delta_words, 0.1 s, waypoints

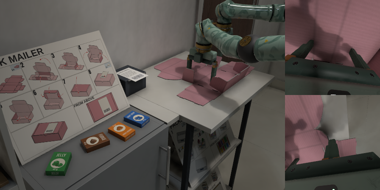R 377 481 1277, 1 100 1, 68 -1 73, 0. L 257 527 1123, 0 100 0, 74 0 -67, 110. Base. Camera 542, 0 49 87, 100 1 0

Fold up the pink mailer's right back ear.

R left 27 up 6 near 27 tipnear 6 tipleft 6 L down 8 near 1 tipaway 0 open 1 B501500500
